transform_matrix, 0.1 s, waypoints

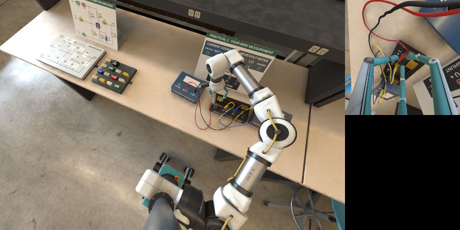R 632 -34 85, 1 -31 -95, 100 10 -2, 28, tips 0 -20 200, 17 10 200, -18 10 199. Base. Camera 160 23 850, 31 18 -93, 48 -88 0
matrix: -0.098 0.995 0.011 0.632 0.944 0.097 -0.315 -0.034 -0.314 -0.021 -0.949 0.085; gripper: 0.028; thumb: 0.000 -0.020 0.200; index: 0.017 0.010 0.200; middle: -0.018 0.010 0.199
base: 0.000 0.000 0.000

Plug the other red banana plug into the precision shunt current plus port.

matrix: -0.035 0.999 -0.019 0.634 0.928 0.026 -0.372 -0.042 -0.372 -0.031 -0.928 0.090; thumb: 0.000 -0.020 0.199; index: 0.017 0.010 0.199; middle: -0.018 0.011 0.199
